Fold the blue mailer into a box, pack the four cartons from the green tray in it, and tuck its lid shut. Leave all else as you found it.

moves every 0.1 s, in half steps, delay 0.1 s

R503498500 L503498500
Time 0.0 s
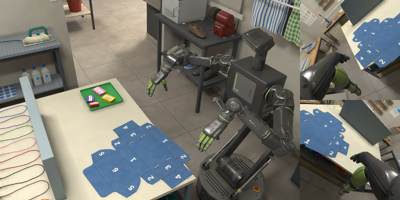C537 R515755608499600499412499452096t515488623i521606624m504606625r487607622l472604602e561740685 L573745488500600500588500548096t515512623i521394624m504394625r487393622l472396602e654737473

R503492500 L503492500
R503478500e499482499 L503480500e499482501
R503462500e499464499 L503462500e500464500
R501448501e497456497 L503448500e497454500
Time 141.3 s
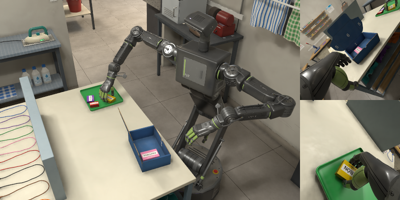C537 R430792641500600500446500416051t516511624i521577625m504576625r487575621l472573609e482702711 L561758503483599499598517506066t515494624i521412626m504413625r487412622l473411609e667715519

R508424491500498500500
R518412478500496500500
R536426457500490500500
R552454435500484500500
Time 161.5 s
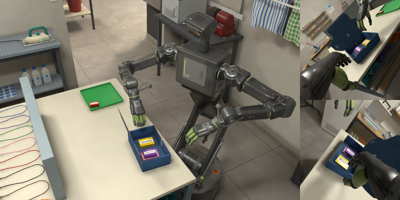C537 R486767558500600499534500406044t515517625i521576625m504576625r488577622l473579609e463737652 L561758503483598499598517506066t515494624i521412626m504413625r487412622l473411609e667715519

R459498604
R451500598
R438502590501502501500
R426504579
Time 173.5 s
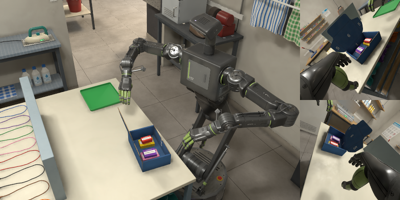C537 R471758590498598483491483402066t515506624i521587626m504588625r488588622l472590609e491718695 L555758490483598501598517492066t515494624i521412626m504413625r487412622l473411609e661715491

B519557440
B519558439
B519557440
B518554444
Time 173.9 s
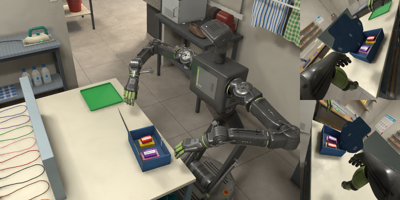C537 R479758588495598483473483405066t515506624i521587626m504588625r488588622l472590609e518717688 L542758474483598505595517474066t515494624i521412626m504413625r487412622l473411609e647715456

B516549449
B514541457
B511532466
B507523477
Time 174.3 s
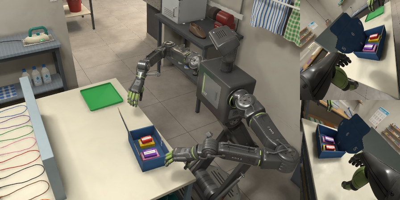C537 R484758585493599485461483410066t515506624i521587626m504588625r488588622l472590609e536717679 L532758463484598507591517462066t515494624i521412626m504413625r487412622l473411609e633715432

B503512488
hold
hold
hold
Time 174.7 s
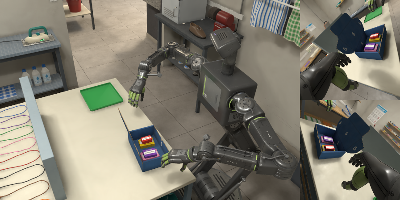C537 R485758586493598484459483410066t515506624i521587626m504588625r488588622l472590609e539717678 L530758463484598507590517460066t515494624i521412626m504413625r487412622l473411609e631715428

hold
hold
hold
hold
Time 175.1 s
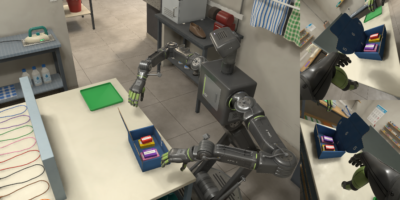C537 R484758585493598484459483410066t515506624i521587626m504588625r488588622l472590609e539717677 L530758463484599507590517460066t515494624i521412626m504413625r487412622l473411609e631715428

hold
R503500500497498500500 L501498501501498499500t500498500i500499499m500501500r500501500l500501500
R508506488490488501500 L489500497510490493500t500496500r500502500
R513514475480478502500 L478504490519482488500t500490500i500503500m500503500
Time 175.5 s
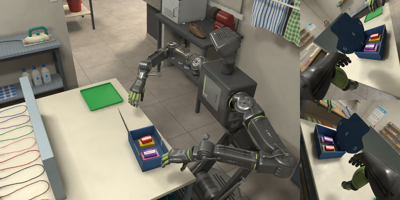C537 R485758584493598481463480410066t515506624i521587626m504588625r488588622l472590609e539718677 L529758462486599510592517463065t515492624i521412625m504413625r487413622l473412609e629715428

R515518468476474503500 L474506489522478486500t500496500i500503500m500501500
R515518465476474503500 L474506489524476484500t500502500
R516518467476472503500 L474504489524476484500
R516518467476472503500 L474504489522476486500
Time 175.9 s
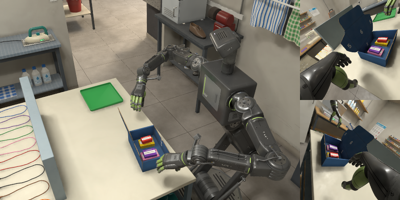C537 R489763575498592461484461409066t515506624i521587626m504588625r488588622l472590609e537723676 L522760460495596528598509485061t515491624i521415625m504414625r487414622l473412609e623718428

R516518467473472503500 L475506490522478486500
R516520467473472503500 L477506489522478486500
R516520467476472503500 L477506489522476483500
R515522465476472503500 L475506487522476483500
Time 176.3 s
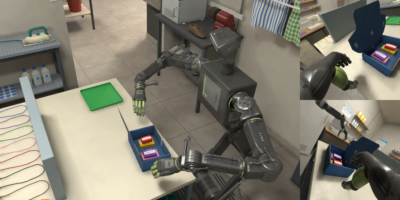C537 R491767568505584446501446416066t515506624i521587626m504588625r488588622l472590609e535735670 L517761458500591542600500501062t515491624i521415625m504414625r487414622l473412609e617721428

R515532465476472503500 L475506490522478486500
R515540468476474503500 L475506490522478486500
R511548479486482502500 L477506489522476486500
R506550495496492501500 L477506489523476487500
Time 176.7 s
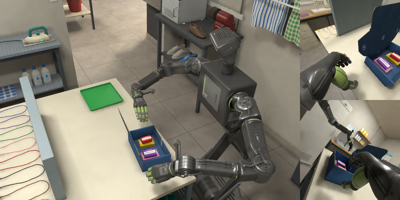C537 R494777561515574435517433427066t515506624i521587626m504588625r488588622l472590609e533749661 L511763456501581559597485519062t515491624i521415625m504414625r487414622l473412609e611723428

R503530500 L478506490522474488500
R501508501500500500500 L479506492522472491500
L481504493522472494500
L482504492520472495500
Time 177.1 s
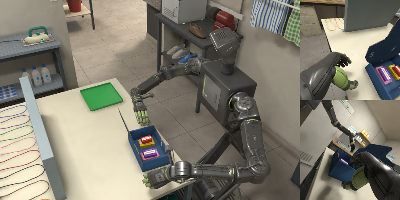C537 R494779561515574435517433428066t515506624i521587626m504588625r488588622l472590609e533751660 L506764455494571570591475533062t515491624i521415625m504414625r487414622l473412609e608725429

R503498500 L483504493517470498500
L485504495517468501500
L489502497518468502500e511496498
L490500498517468504500
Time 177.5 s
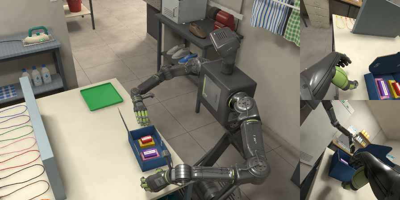C537 R494779561515574435517433427066t515506624i521587626m504588625r488588622l472590609e533751660 L502765454477561576582469549062t515491624i521415625m504414625r487414622l473412609e610726429

L487500498515468505500
L487502498514468506500
L490502498514466506500
R501498501 L490502501514466506500
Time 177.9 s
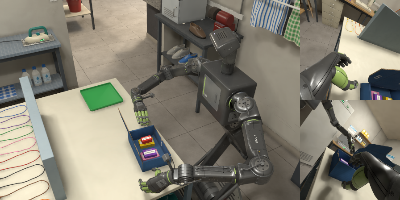C537 R494779561515574435517433427066t515506624i521587626m504588625r488588622l472590609e533751660 L498765453456551574569466564062t515491624i521415625m504414625r487414622l473412609e613725429

L491500502512466508500
L491500502512468508500
L491500502512468508500
L489500502514466509500
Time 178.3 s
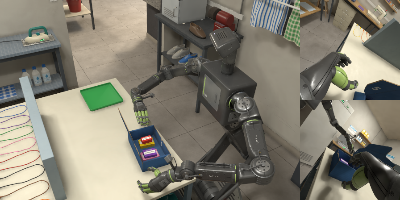C537 R494779561515574435517433427066t515506624i521587626m504588625r488588622l472590609e533751660 L495765453437542565554464576062t515491624i521415625m504414625r487414622l473412609e614728429

L489500502514466509500
L489500502512466508500
L489498499512466508500
L490498501512468508500
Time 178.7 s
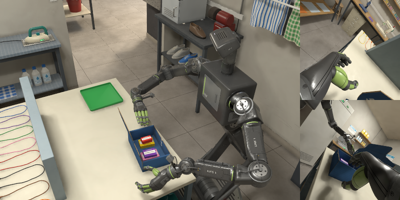C537 R494779561515574435517433427066t515506624i521587626m504588625r488588622l472590609e533751660 L492766452420532550536459584062t515491624i521415625m504414625r487414622l473412609e613736432

L493498501508480506500e490522509
L499498501503492503500
hold
L503498500
